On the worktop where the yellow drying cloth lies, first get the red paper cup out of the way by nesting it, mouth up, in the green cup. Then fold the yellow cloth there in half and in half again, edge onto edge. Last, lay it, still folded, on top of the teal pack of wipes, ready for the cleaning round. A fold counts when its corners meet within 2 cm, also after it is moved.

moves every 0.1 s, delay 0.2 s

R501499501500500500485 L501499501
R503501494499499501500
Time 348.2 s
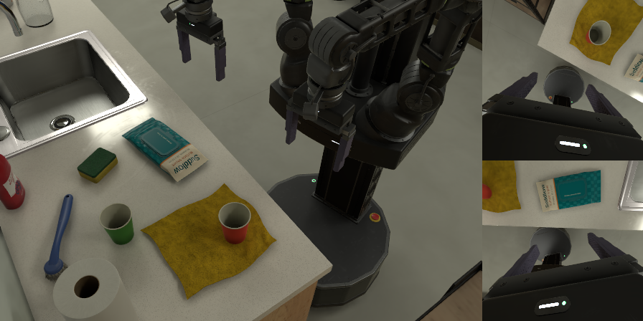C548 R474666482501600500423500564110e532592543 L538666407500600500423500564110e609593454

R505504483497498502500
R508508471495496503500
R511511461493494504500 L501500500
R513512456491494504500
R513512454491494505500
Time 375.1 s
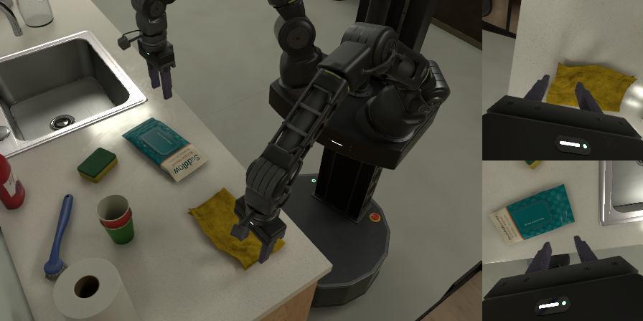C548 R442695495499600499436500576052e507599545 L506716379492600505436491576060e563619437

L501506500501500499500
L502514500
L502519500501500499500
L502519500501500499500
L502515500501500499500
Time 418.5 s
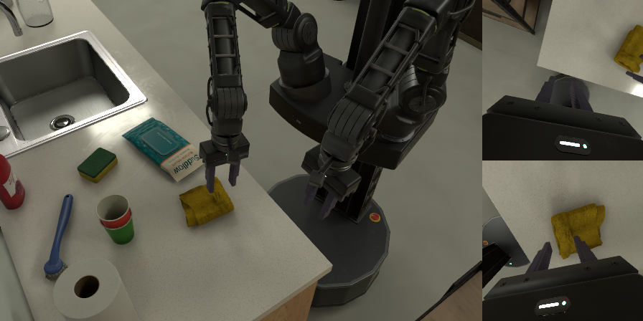C548 R486717425491599495411490455051e490614506 L541693391490599502436492576035e598595451

R500516500
R500513500
R500509501
R501505501500500500491
R500503501
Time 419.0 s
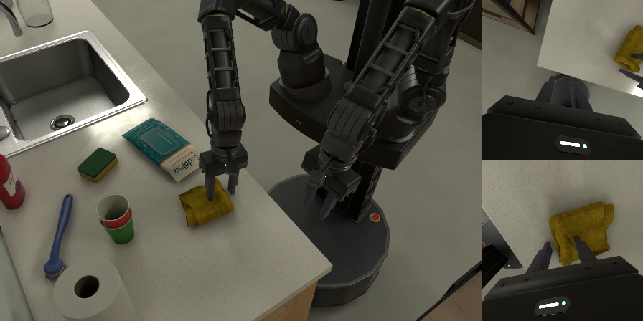C548 R486725425491599495411490455051e487618503 L541693391490599502436492576035e598595451

R499502500500500500482
R497502499
R496501499500500500476
R497501500
R498502500501500499490
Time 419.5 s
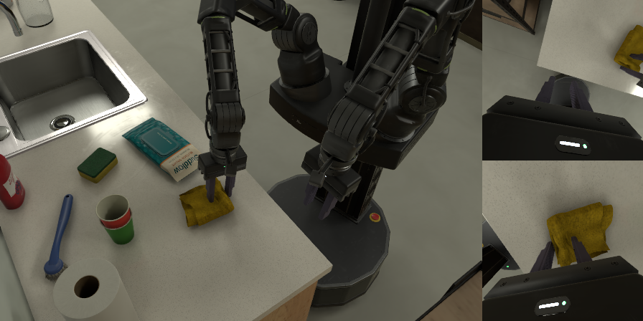C548 R484726424490599495411489455036e487619503 L541693391490599502436492576035e598595451

R497502500501500499490
R496502499
R496502500
R497502500
hold
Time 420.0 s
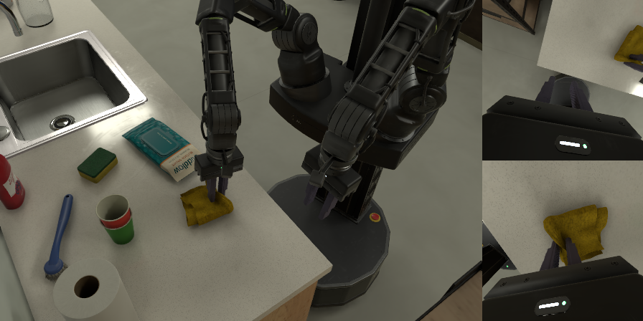C548 R483725423490599495411489455017e487620502 L541693391490599502436492576035e598595451

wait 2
R499502501500500500492
R498502501500500500492
R497501501500501500492
R497501500
R497501500500500500500
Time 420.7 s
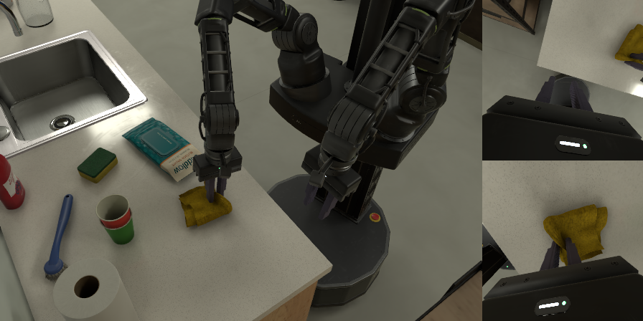C548 R482725422491599495411489455017e486620502 L541693391490599502436492576035e598595451

R499501502500500500495
R500501503500500500495
hold
R500502502
hold
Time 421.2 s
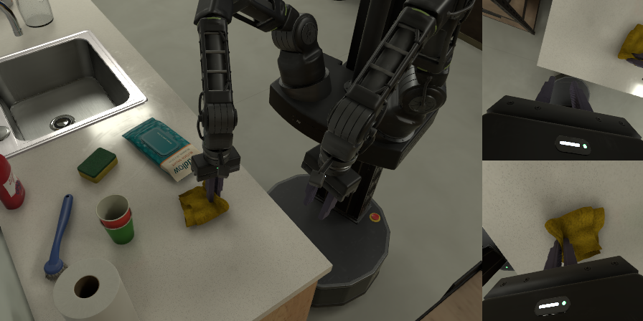C548 R481725422491599494411489455007e486620502 L541693391490599502436492576035e598595451

R500500502
R499494502
R498486501
R495477499501499500500
R493471497500497500500
R492472496500496500500
R492477497500497500500
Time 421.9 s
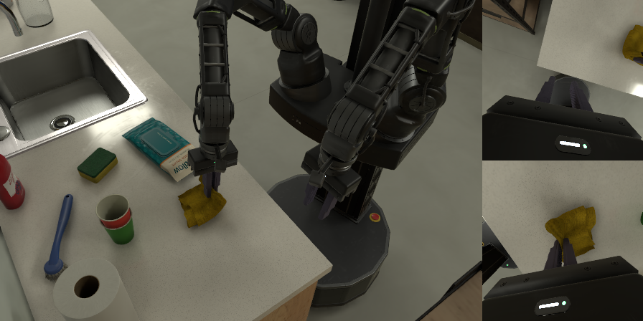C548 R479718421491599495412490454007e487619503 L541693391490599502436492576035e598595451

R496487499
hold
hold
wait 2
R497491500500498501500
R493482501499497502500
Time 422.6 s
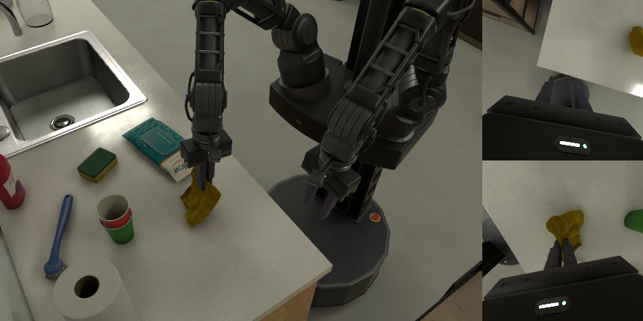C548 R477710420491599495413490451007e488617505 L541693391490599502436492576035e598595451

R488476504499496502500
R483473508499495502500
R477475513498494502500
R472479519498494502500
R468485525499495502500
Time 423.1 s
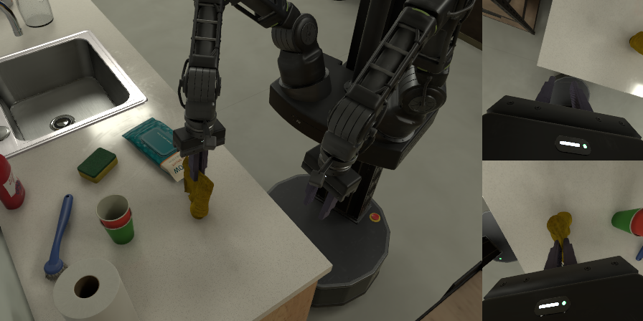C548 R472702421489599493416487447007e489614509 L541693391490599502436492576035e598595451

R466491529499495502500e497496524
R466495531499496502500e497497525
R467498533499496502500
R467500534500497502500
R468500533500497502500
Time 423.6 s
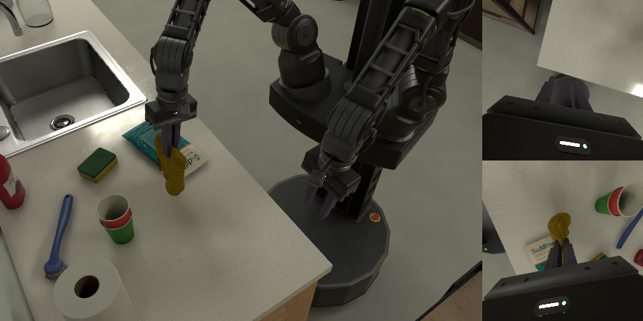C548 R453694435487598489423482439007e488611522 L541693391490599502436492576035e598595451

R469500532499497501500
R471500530499497501500
R476499525
R483499518500499501500
R491499510500499501500
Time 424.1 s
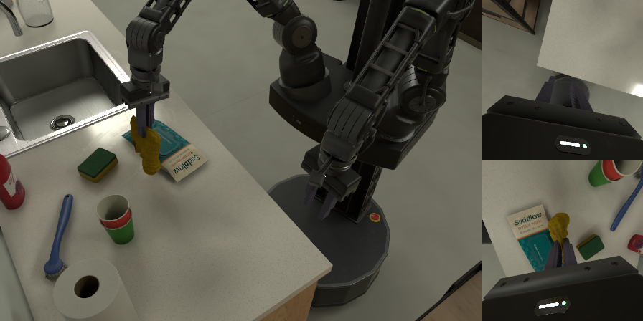C548 R435694452485598486427480435007e488609532 L541693391490599502436492576035e598595451

hold
hold
hold
hold
hold
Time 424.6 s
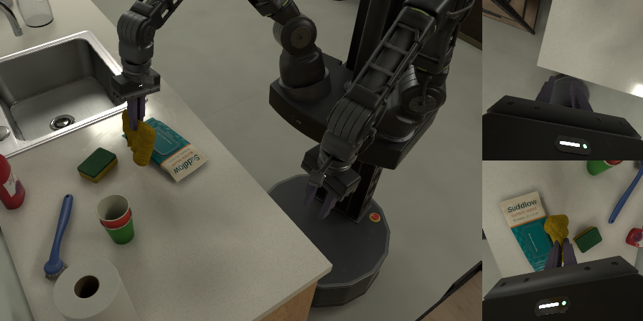C548 R430694457485598486428479434007e488609534 L541693391490599502436492576035e598595451

R502499500
hold
hold
hold
hold
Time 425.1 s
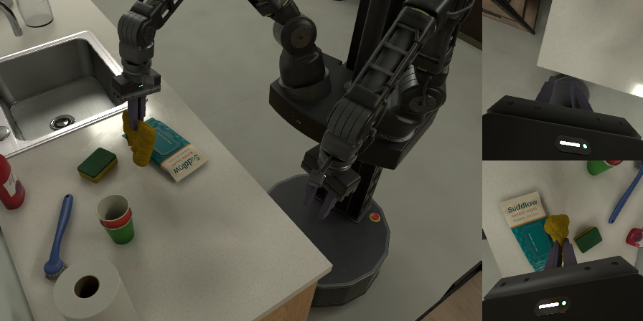C548 R430694456485598486428479434007e488609534 L541693391490599502436492576035e598595451

hold
hold
hold
hold
R503507502
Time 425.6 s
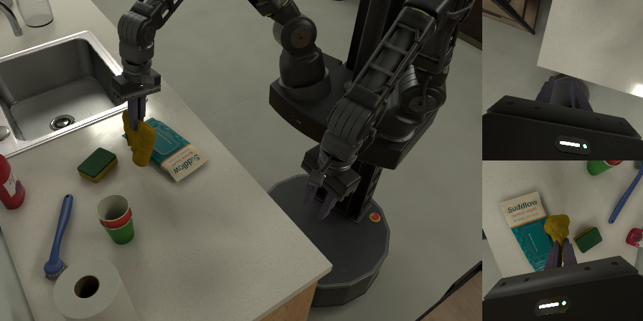C548 R430694456485598486428479434007e488609534 L541693391490599502436492576035e598595451

R505516504
R509520508
R513520513
R518517518
R521514521
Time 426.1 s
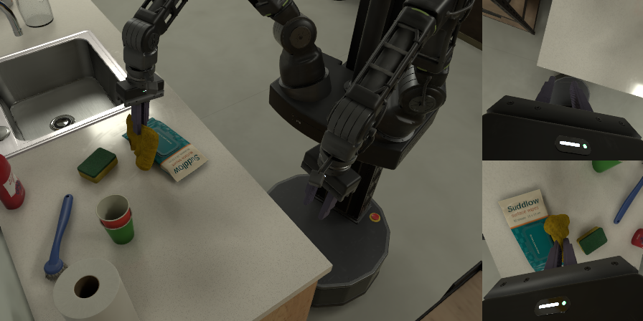C548 R431699458485598486428480434007e489609535 L541693391490599502436492576035e598595451

R520514520501500499500
R518516518502500498500
R515516514502499498500
R513514512
R511511510500500499500
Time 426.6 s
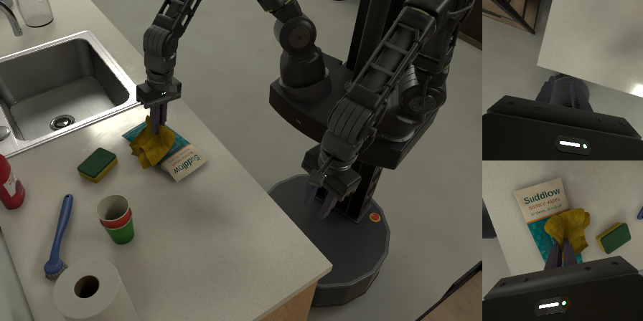C548 R442709468486598487427481434007e495605540 L541693391490599502436492576035e598595451

R508507507
R504502504
R502500501
hold
hold
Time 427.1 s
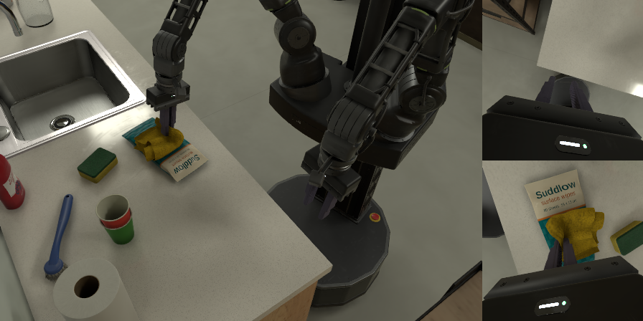C548 R446715473487598488427482434007e496604541 L541693391490599502436492576035e598595451

R504499500501503500500
R507500498501506499500
R509500497501508499500
R510500497501508499500
R510500497501508499500
R509500498501507498513
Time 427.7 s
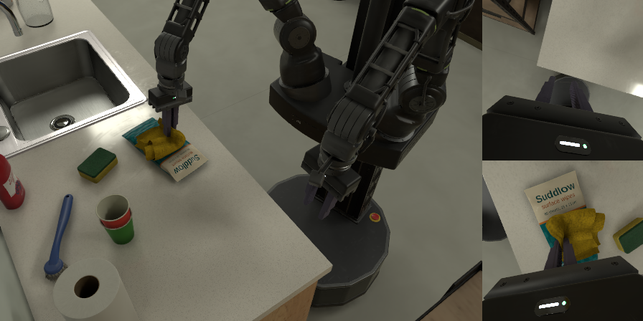C548 R448715472487599490422484439007e496604540 L541693391490599502436492576035e598595451

R506500499
R503500501
hold
R501499501500500500512
R503500502
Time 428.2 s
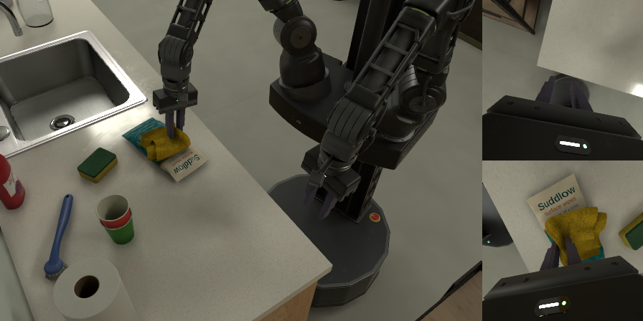C548 R451715471488599493417486446020e496604539 L541693391490599502436492576035e598595451

R506500503500500500517
R507499504
R507499504500500501517
R507499504
R507499504
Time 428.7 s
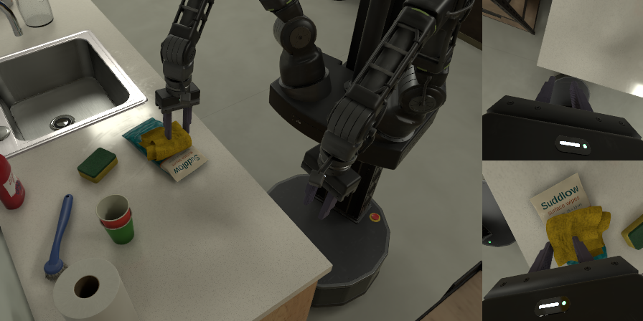C548 R453715472489599493417486447045e498603539 L541693391490599502436492576035e598595451

R507499504
R506499504
hold
R502499501
hold
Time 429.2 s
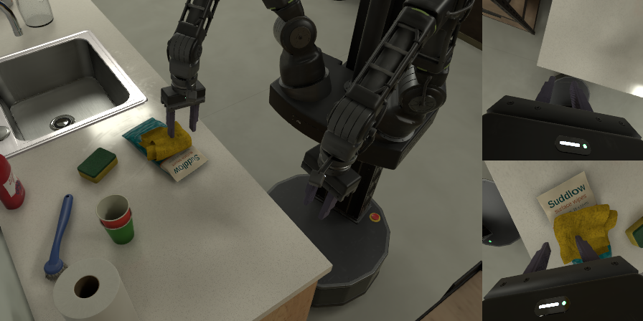C548 R456715474488599493417486446057e501601540 L541693391490599502436492576035e598595451

hold
R501493501
R499485500500500499500
R495479499501500497500
R491476497502500496500
R490478497503500495500
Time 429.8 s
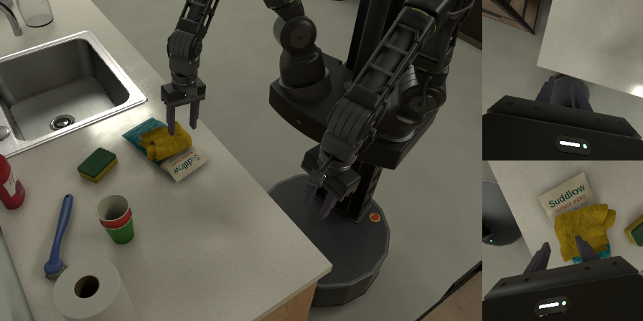C548 R456712474488599493417486446057e502600541 L541693391490599502436492576035e598595451

R490483497503500496500
R494491499
R499497500500500499500
hold
hold
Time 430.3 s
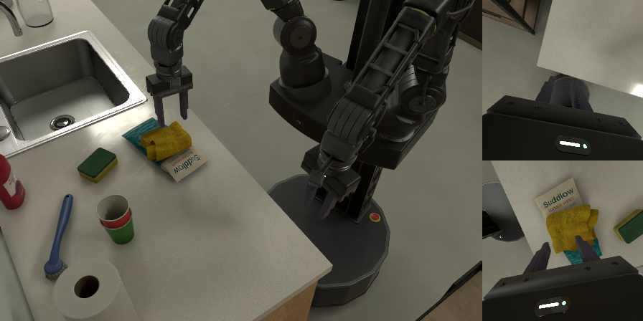C548 R451703473495600497416494446057e499602540 L541693391490599502436492576035e598595451

R499500500500496500462
R497500499501491500500
R496501499501487501500
R495501499500484501500e492505501
R494501499500483500500
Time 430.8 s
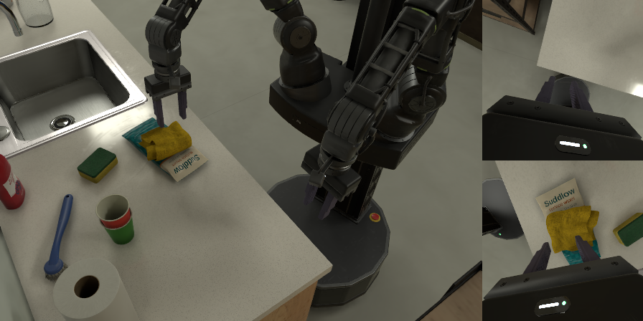C548 R450703472496600497420495441057e498603539 L541693391490599502436492576035e598595451

R494501499501482500500
R494502498501481500500
R494501499500481500500
R494501499500482500500
R494501499501482500500
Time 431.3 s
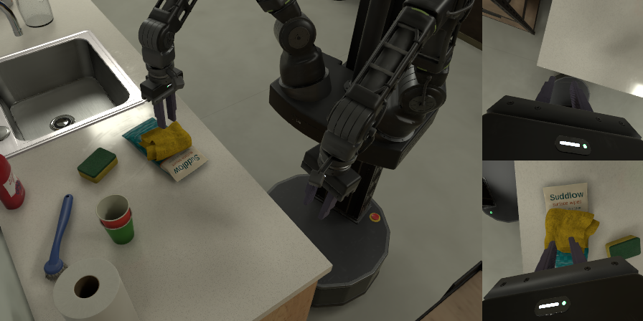C548 R447704472497600497441496420029e493605539 L541693391490599502436492576035e598595451

R494501498501482501500
R494501498500482501500
R494501499500482500500
R494501499501482500500
R494501499501482500500
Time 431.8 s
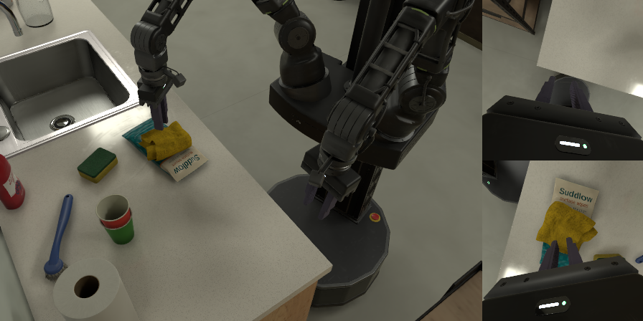C548 R443705470498600497476497403019e490608538 L541693391490599502436492576035e598595451

R495501499501481500500
R494501499500481500500
R494501498500482500500
R494501498501482501500
R494501499501482501500
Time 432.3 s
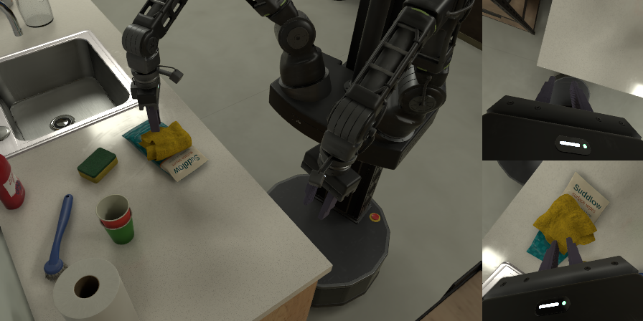C548 R439706470499600498508498400019e485612538 L541693391490599502436492576035e598595451

R494501499500482500500
R494501499500482500500
R494502499501482500500e491510500
R494501499501483500500e491510499
R496501499501486500500e494507499
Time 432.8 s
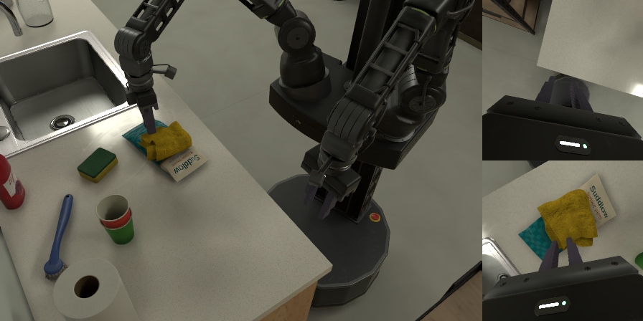C548 R436707469500600499541499409019e482616537 L541693391490599502436492576035e598595451

R497500499500489501500
hold
R501499500500499500500
R501499500
hold
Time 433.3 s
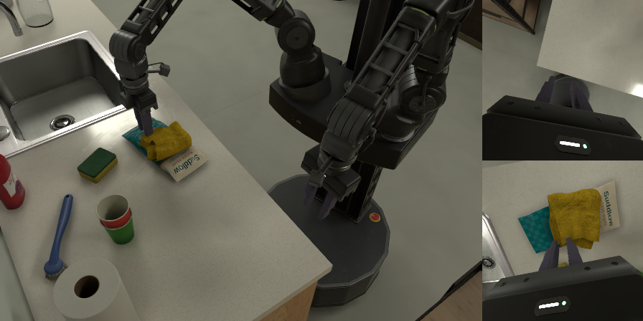C548 R433708468500600500564500423019e479619536 L541693391490599502436492576035e598595451

R500499500500501500480
R493502498500504500500
R486505495500507500500
R484511494500507500500
R486515495500507501500
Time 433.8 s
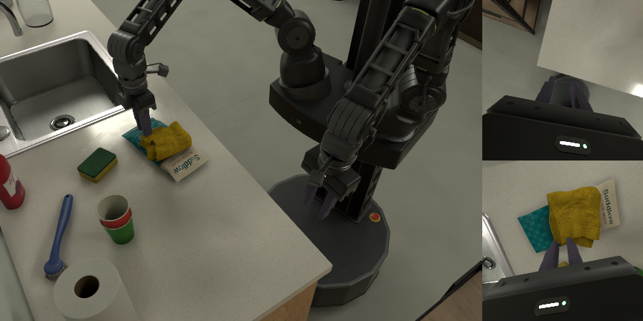C548 R432708467500600500563500422019e478620535 L541693391490599502436492576035e598595451

R492518497
R498517499
R501513501
R501507501
R501503500
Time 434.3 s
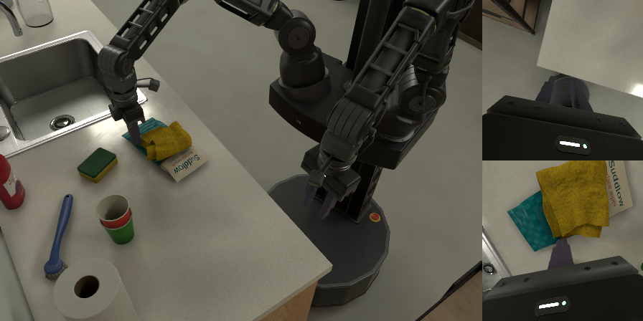C548 R425717465500600500555500416000e473626531 L541693391490599502436492576035e598595451

hold
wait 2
R501500502
R500500503
R499500505
R498500506
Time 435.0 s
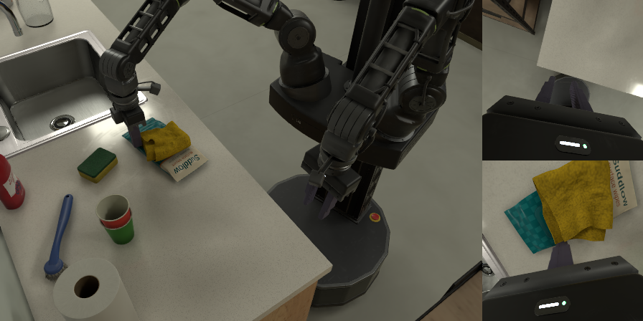C548 R425719465500600500555500416000e473627531 L541693391490599502436492576035e598595451

R498500505
R499499504
R500495503
R500490501
R501482499
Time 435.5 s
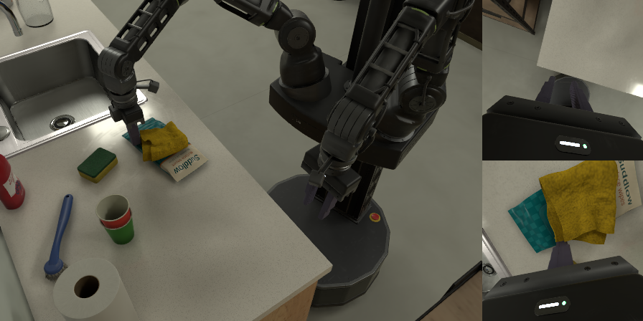C548 R424719467500600500555500416000e473627532 L541693391490599502436492576035e598595451

R502477499500500500519
R507477502
R513480504
R516485505
R515489504
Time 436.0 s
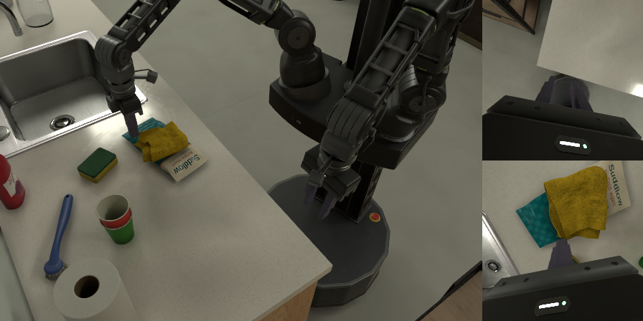C548 R424710467500600500555500416000e475623533 L541693391490599502436492576035e598595451

R509494502
R504498501
hold
hold
R501499502499501500500 L493500509500498501505
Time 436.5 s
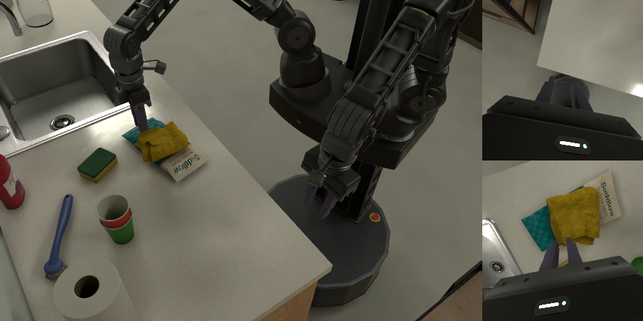C548 R430706469500600500555500416019e479618536 L541693391490599502436492576035e598595451

R501499503498502499500 L483501519501496501500
R502499505497503498500 L473502528502493501500
R502499506496503498500 L466503533502491502500
R502499506495503498500 L463503536502491502500
R502499506495504498500 L463503538503491502500e479504518
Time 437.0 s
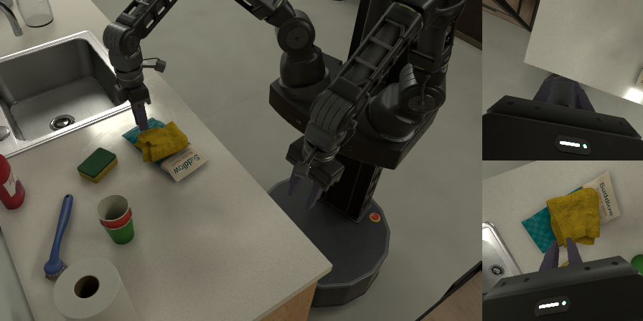C548 R430706470502600497552496414019e480618537 L531694400488599503430490571040e595595454

R503499506496504498500 L462503538503490502500
R502499506496503498500 L462503538503490502500
R502499506495503498500 L462503537503490502500
R503499506495504498500 L463503537502490503500
R503499506496504498500 L462503538502491503500
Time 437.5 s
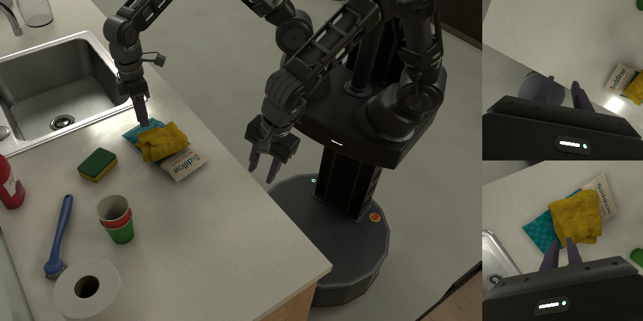C548 R430706473505599489546488412019e482616542 L511696418485599505420485558040e584597463

R502499506496503498500 L462503538503491502500e479512519
R502499506496503498500 L462503537503491502500e478514520
R503499506496503498500 L462504537502491503500e479515519
R503498505496503498500 L462506536502491503500e478517516
R502499503 L462509535502493502500e477520514
